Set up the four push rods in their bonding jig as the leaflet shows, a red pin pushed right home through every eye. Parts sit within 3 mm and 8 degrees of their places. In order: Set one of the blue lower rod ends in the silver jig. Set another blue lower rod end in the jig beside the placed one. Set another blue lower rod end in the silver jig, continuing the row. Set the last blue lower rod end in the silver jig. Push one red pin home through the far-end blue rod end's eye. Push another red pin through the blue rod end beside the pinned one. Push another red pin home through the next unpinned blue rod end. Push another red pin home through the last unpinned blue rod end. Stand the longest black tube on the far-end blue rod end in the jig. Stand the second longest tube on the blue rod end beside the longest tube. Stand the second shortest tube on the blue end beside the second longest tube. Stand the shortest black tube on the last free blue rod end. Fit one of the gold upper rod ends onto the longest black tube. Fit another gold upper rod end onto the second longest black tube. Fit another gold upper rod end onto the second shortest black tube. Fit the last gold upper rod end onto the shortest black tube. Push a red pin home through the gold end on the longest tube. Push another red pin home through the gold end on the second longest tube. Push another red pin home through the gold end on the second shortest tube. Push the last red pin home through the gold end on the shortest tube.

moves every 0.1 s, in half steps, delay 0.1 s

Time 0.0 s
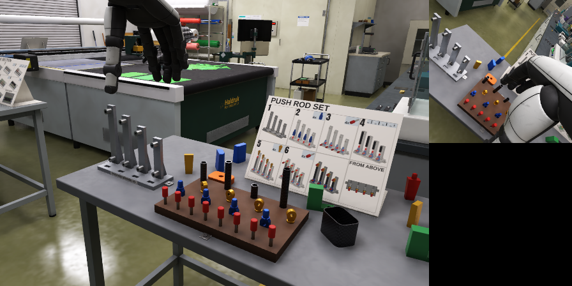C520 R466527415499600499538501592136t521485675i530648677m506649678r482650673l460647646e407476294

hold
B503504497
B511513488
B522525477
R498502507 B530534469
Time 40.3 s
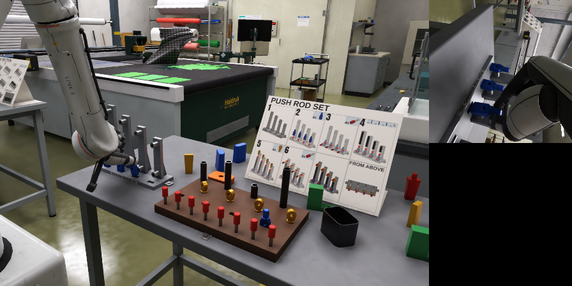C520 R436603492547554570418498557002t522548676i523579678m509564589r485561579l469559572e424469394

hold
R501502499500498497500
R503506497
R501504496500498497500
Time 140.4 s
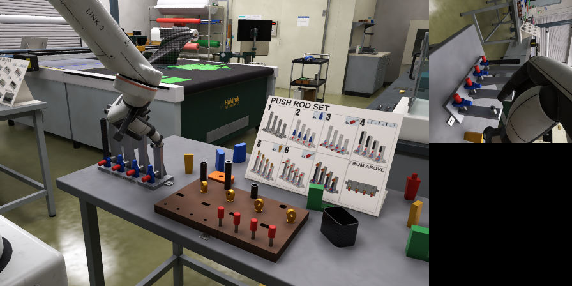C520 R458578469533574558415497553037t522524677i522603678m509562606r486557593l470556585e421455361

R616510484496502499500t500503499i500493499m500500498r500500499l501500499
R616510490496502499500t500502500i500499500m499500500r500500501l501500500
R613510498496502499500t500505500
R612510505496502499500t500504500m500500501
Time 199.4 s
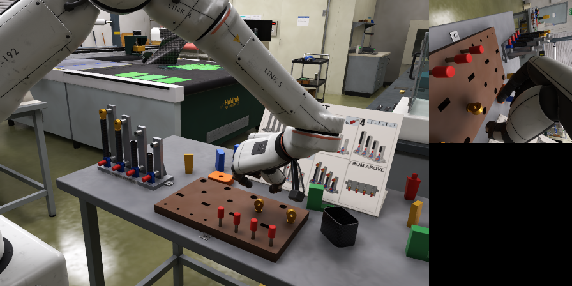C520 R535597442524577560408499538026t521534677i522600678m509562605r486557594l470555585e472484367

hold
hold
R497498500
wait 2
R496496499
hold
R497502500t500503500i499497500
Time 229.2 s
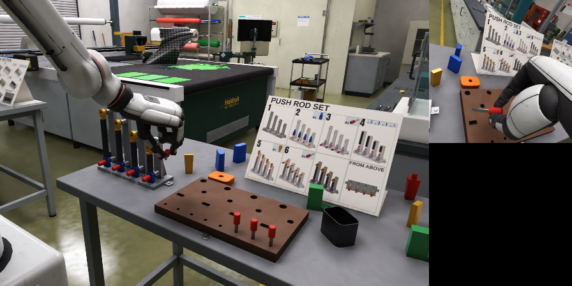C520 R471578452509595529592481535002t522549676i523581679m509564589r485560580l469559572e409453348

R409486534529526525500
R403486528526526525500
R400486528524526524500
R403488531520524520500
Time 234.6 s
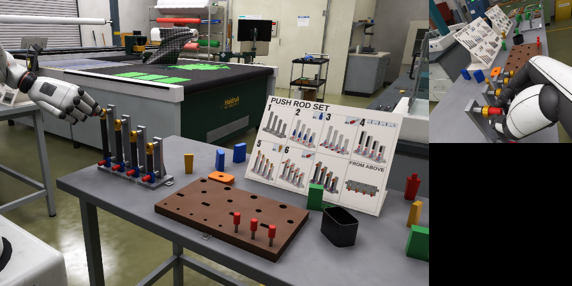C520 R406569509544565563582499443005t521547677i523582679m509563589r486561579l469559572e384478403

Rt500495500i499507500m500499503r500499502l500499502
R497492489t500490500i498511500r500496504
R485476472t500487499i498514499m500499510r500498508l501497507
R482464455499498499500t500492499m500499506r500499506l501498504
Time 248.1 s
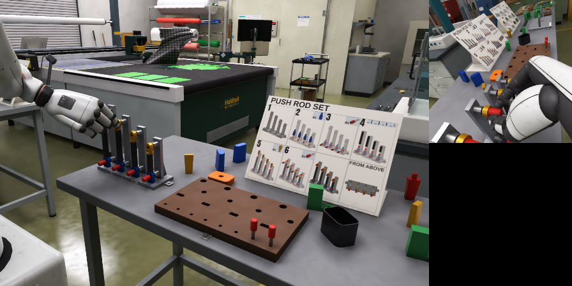C520 R422576499539564566587499450003t522547676i523579678m510564589r485561579l469560572e392470396

Rt500499500i500501500
Rt500498500i500501500
Ri500502500
Rt501498500i500503500
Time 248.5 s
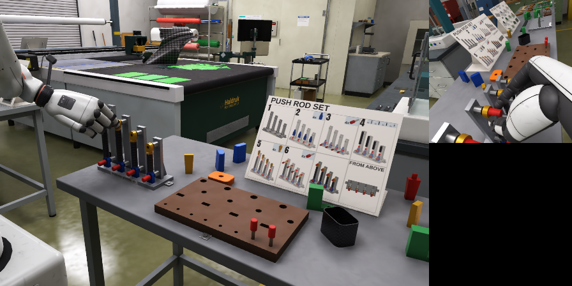C520 R422576499539564566587499450007t522544676i523580678m510564589r485561579l469560572e392470396

Rt500492500i498512500m500497504r500498505l501498505
R494490489t500487500i498517500m500497507l500498504
R485476472t500490500i499514500m499499511r500498510l501497508
R482464455497498500500t500496500l500499505
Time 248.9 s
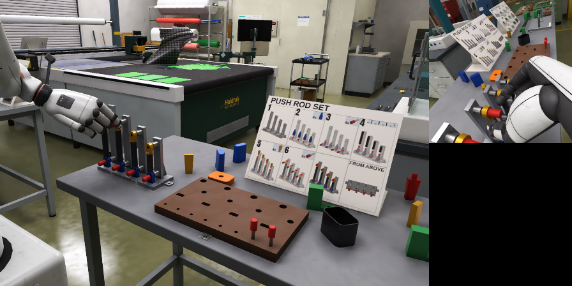C520 R421574498539564566587499450023t522534676i521595678m510561595r485559584l469558576e391470395

R494462444492498500500t500501500m500499505r500500505l500501504
R519474440483496497500m500500503r500500503l501500502
R556496443470492496500m500500503r500500503l501500502
R581512445460492495500m500501503
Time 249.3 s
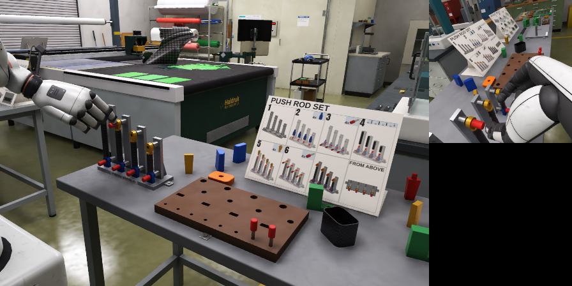C520 R422569486537570561588494454026t522533676i522599678m509561602r486558591l469557582e394463385

R590518448457494495500m500501503r500499502l500499502
R590518448458496498500
R590520448459496499500l501499501
R590520448460496501500l501500501
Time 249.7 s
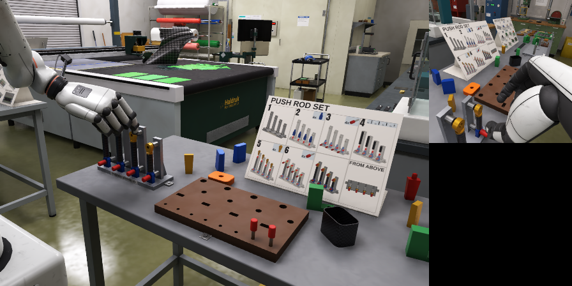C520 R441573473536585539591479463026t522533676i522599678m509562605r486557594l469556584e401460380

R591518446460496501500
R590516445462498502500
R590516445462498502500
R590516445462498505500
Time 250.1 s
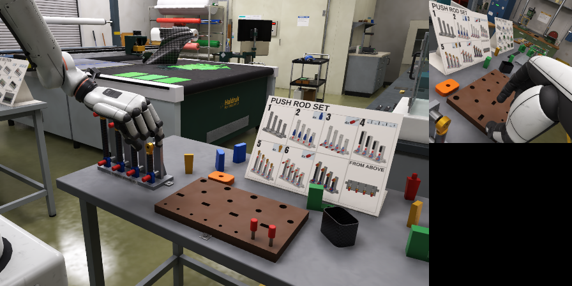C520 R460578461533593514592471474026t522533676i522599678m509562605r486557594l470556585e407459379

R590516445463498506500
R588516444465498508500
R590516442465498508500
R591516444466498509500
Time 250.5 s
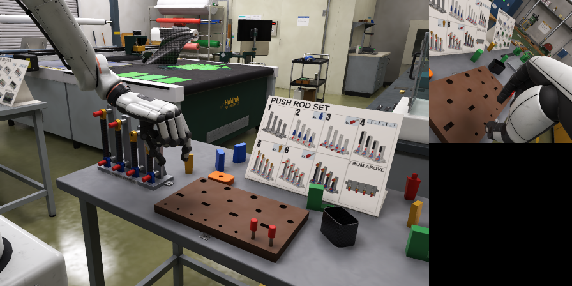C520 R479582448526596488595472484026t522533676i522599678m509562605r486557594l470556585e414460380

R591518444466498512500
R590518445466498512500
R588518444468496513500
R590518442469494515500
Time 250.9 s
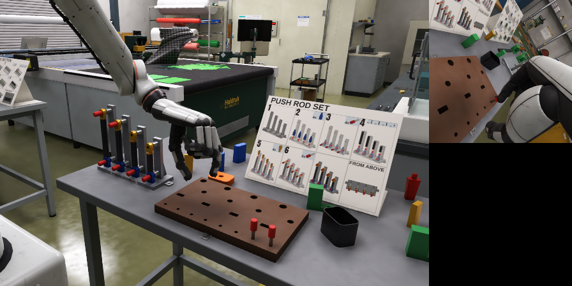C520 R498586434517592464598479493026t522533676i522599678m509562605r486557594l470556585e423463384

R591518441472494515500
R590520442473494516500
R587520445473494516500
R580518447478492514500
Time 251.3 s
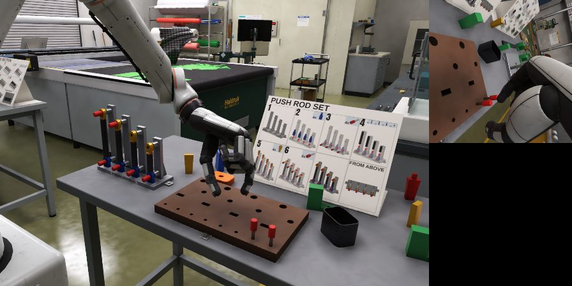C520 R517590421506583445600493500026t522533676i522599678m509562605r486557594l470556585e435468387

R563512458483494512500
R539506471489496506500
R518502487
hold
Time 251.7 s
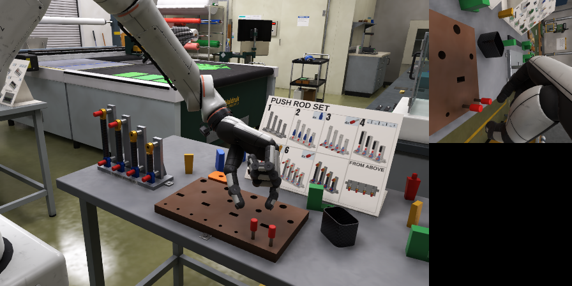C520 R528593413501576435600502504026t522533676i522599678m509562605r486557594l470556585e444472388

hold
R497500500
hold
hold
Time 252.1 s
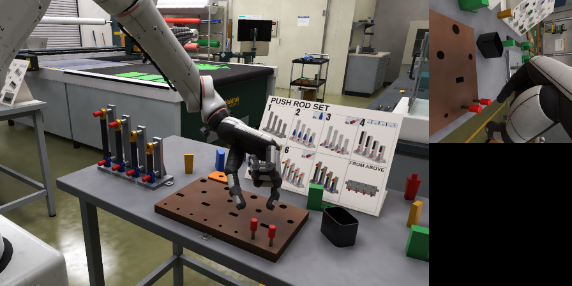C520 R529593413502576436600501504026t522533676i522599678m509562605r486557594l470556585e444473388

R497500500
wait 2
R499498499
hold
R499500499t500501501i500497500
R499516499t500504501i500495500
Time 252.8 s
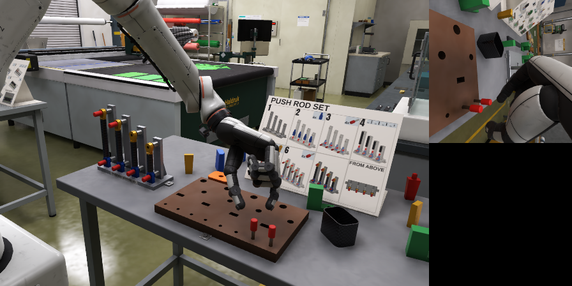C520 R528593413502576436600501504026t522533676i522599678m509562605r486557594l470556585e444473389

R499536499i499495500
R500544497t499506500i499494500
R500538497500498500500t499506500i500494500
R499532499t500506500i501494500
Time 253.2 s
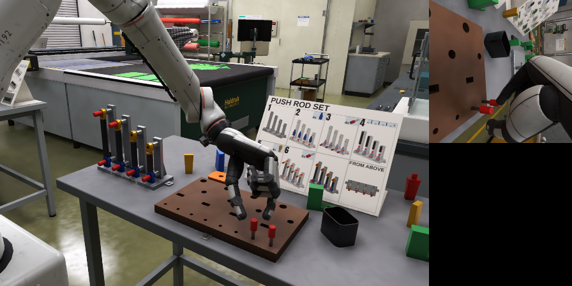C520 R528601413502576435600501504017t521539677i521593678m509562605r486557594l470556585e446476391

R499526499t500506500i501493500
R499516499t500506500i500494500
Rt500506500i501494500
Rt500506500i501494500
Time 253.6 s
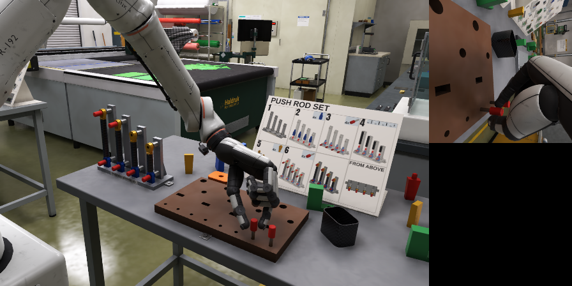C520 R528606413502576435600501505005t521547677i522584679m509562605r486557594l470556585e448478393

Rt500506500i501493500
Rt500505498i500494498m500500499r500500499l500500499
Rt501510496i501490496m500500496r500500496l500500496
Rt501515494i502486494m500499495l501501496
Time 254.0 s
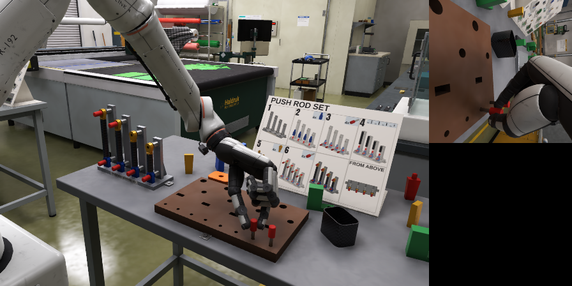C520 R528605413503576436600501505002t521549677i522582679m509562605r486557593l470556584e448478393

Rm500500495r500500496l501501496
Rt501515496i502486495m500500495r500500496l501501496
Rm500500496r500501496
Rm500500496r500501496l500501497
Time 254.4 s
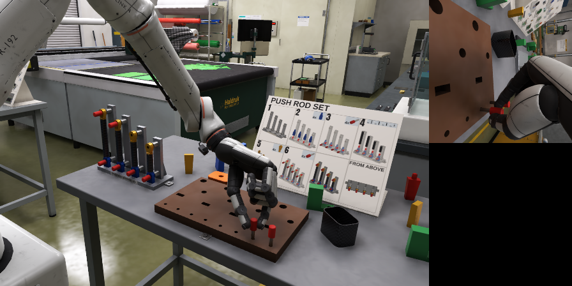C520 R528606413503576436600501505001t521550677i523581678m509562598r486557588l470557578e448478393

Rm500500496r500501496l500501497
hold
R499496499m500500496r500501496l500501497
R499484499
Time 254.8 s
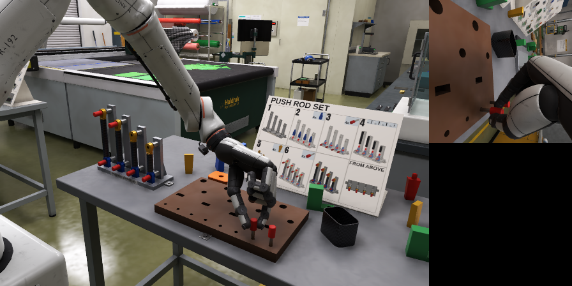C520 R528605413503576436600501505001t521550677i523581678m509562594r486558583l469558575e448478393

R499470499m500501496r500502497l500501498
R499460499
R499458499
R500454497m500501499r499502499
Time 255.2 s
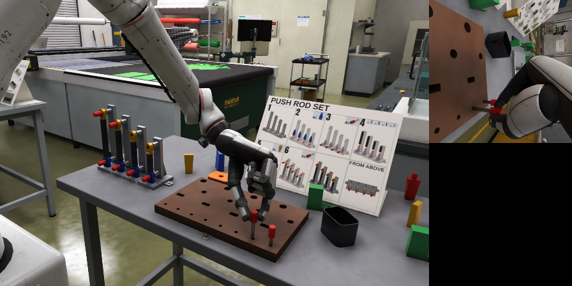C520 R528599413503577436600500505001t521550677i523581678m509563590r486560580l469559573e446475391

R500454497
R499468499
hold
hold
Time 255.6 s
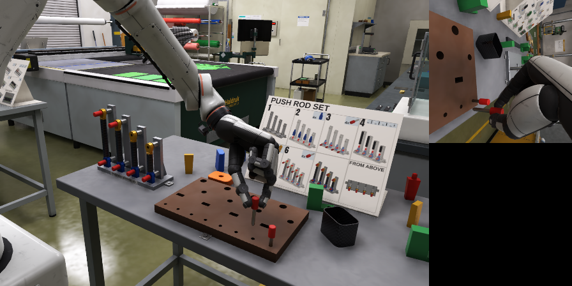C520 R528591413503577436600501505002t521550677i523581678m510564589r485561579l469559572e443472388

hold
hold
Rt503515495
R500496497
hold
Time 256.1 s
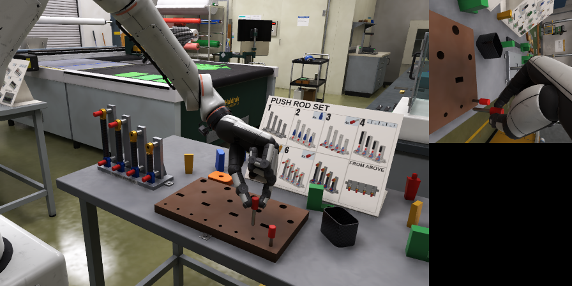C520 R528592413503576436600501505002t521550677i523581678m510564589r485561579l469559572e443472388

hold
hold
R480482506510504493500
R461466518518508484500
